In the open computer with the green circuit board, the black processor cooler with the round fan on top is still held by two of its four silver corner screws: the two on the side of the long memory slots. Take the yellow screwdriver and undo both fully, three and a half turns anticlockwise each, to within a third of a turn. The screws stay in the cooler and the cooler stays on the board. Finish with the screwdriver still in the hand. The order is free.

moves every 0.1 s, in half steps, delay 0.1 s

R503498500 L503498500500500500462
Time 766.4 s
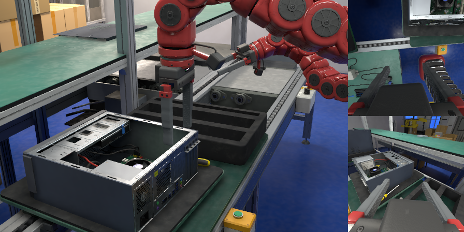C523 R536598592409532473472504596080e630604584 L504587436500600500544499590080e550525422

L503504520510498500500
L502514553528498497500
L501526596551498495500
Re497500500 L504534631572500490500e476570473
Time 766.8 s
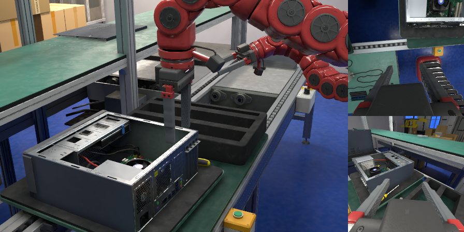C523 R536599592409532473472504596080e630604584 L503589442501599512543489590050e549529421

R502498499e496500498 L509538655585506487500e482574469
Re498500501 L514534665593512489500e484584472
Re501500502 L520526666595522498500e488618484
L523522664593530509500e492656506
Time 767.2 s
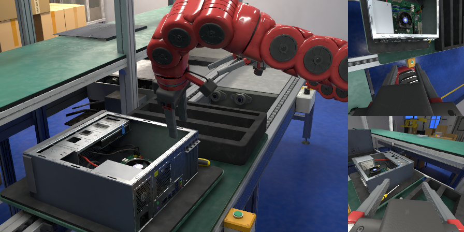C523 R536599592409532473472504596080e630604584 L505595467509583555545447572042e546542416

L527520659588538522500e498674531
L529526655580542538500
L533530657571544552500
L537536659556542566500
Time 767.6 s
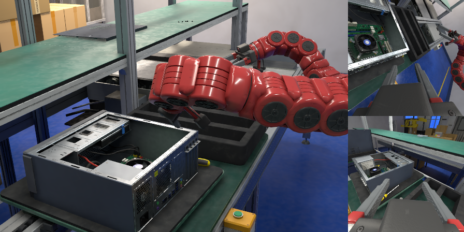C523 R536599592409532473472504596080e631604584 L508599492514552584567433530042e546569423

L540542664540538572500
L544550666521532569500
L543556664502524560500
L545564660485512543500
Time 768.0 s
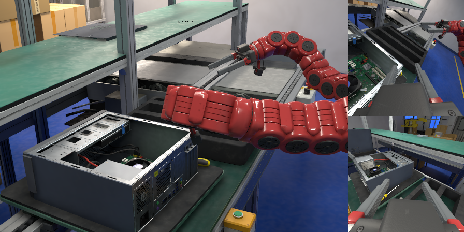C523 R536599592409532473472504596080e631604584 L514607518514543589591460505042e552586447

L549570652470498527500
L550574637460482507500
L549576618454464494500e598500678
Re497500500 L543582593453444483500e613500665
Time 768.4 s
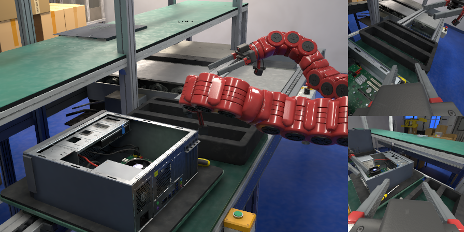C523 R536599592409532473472504596080e630604584 L522619541506560580594470515042e565590477

L539586570455426476500
L532592544457410479500
L526600518461400487500
L517600493462402503500e644556585
